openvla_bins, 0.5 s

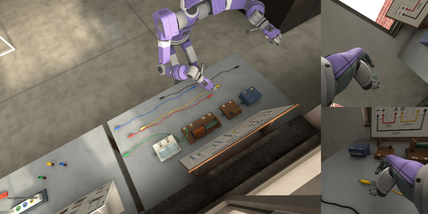R 395 -155 1289, 62 7 78, 48 76 -44, 13, tips 18 27 106, 17 67 108, 6 44 74, -10 40 66. L 756 -408 1141, 67 55 50, -20 -53 83, 14, tips 17 -27 107, 18 -67 108, 6 -44 74, -10 -40 66. Base. Camera 1158, -12 -45 -88

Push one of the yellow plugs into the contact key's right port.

154 131 158 120 116 137 29 128 130 128 128 125 128 128 128 128 128 128 128 128 128 128 128 128 128 36 128 128 128 128 128 128 128 128 128 128 128 128 128 128 128
